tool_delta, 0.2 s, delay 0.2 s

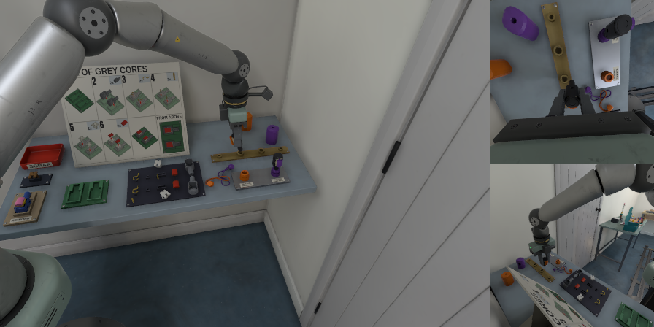R 2 539 717, 6 100 -3, 15 -4 -99, 25. Base. Camera 617, 3 66 75, 100 -5 0

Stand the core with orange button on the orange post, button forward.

R504529498494497441475 B500500500
